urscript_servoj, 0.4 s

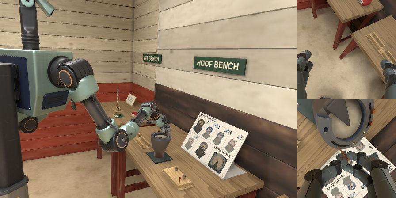R joints 15 17 95 1 -71 -15, 633 -395 209, 62 -26 -74, 77 36 52, 0, tips 0 -6 144, 12 8 147, -12 0 143. L joints 5 0 126 0 -89 111, 545 235 280, 67 -1 -75, 27 -93 25, 126, tips 0 75 145, 12 -74 147, -12 -74 147. Torso joints 840. Base. Camera -456 -837 675, 86 46 -22, 48 -87 4
servoj([0.2678, 0.3045, 1.6591, 0.0199, -1.2445, -0.2605]) # right
rq_move(255) # right
set_thumb([0.000, -0.006, 0.144]) # right
set_index([0.012, 0.008, 0.147]) # right
set_middle([-0.012, 0.000, 0.143]) # right
servoj([0.0869, -0.0061, 2.1932, 0.0007, -1.5493, 1.9445]) # left
rq_move(0) # left
set_thumb([0.000, 0.075, 0.145]) # left
set_index([0.012, -0.074, 0.147]) # left
set_middle([-0.012, -0.074, 0.147]) # left
set_torso([0.840])
set_base([0.000, 0.000, 0.0000])

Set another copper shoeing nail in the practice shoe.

servoj([0.2611, 0.3015, 1.6470, 0.0164, -1.2258, -0.2583]) # right
set_thumb([0.000, 0.010, 0.135]) # right
set_index([0.012, -0.012, 0.136]) # right
set_middle([-0.012, -0.007, 0.138]) # right
set_thumb([0.000, 0.074, 0.146]) # left
set_index([0.012, -0.073, 0.146]) # left
set_middle([-0.012, -0.073, 0.147]) # left
set_base([0.000, 0.000, 0.0002])
